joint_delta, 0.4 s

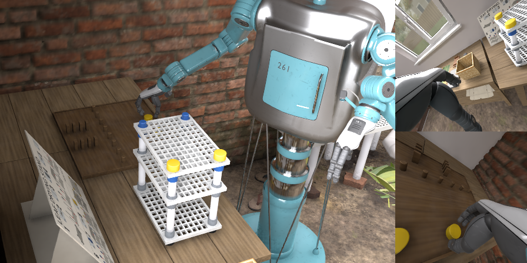R joints -43 26 30 109 5 -56 70, 162 -573 41, 0 1 -100, 32 -95 -1, 45, tips 15 16 124, 21 76 125, 4 77 125. L joints 20 43 -6 144 38 -107 38, 387 272 310, 0 0 -100, -100 0 0, 96, tips 15 12 123, 21 -106 124, 4 -106 125. Torso joints 356. Base. Camera 1481 524 1037, -71 -46 -53, -58 81 7

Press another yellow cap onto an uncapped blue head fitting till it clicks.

R517494487474486516500487t500506500i500493500m500492500 B500500500
